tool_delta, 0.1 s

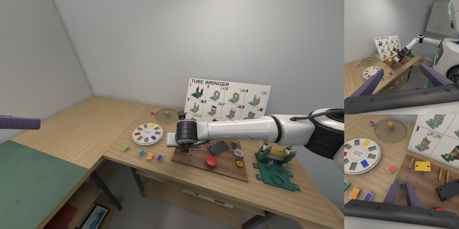R 47 458 367, 2 87 50, 100 0 -3, 27. L -277 147 134, 86 38 35, 46 -25 -85, 128. Base. Camera 488, 0 58 81, 100 0 0

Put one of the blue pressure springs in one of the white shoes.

R500500500500500500473 B500500500
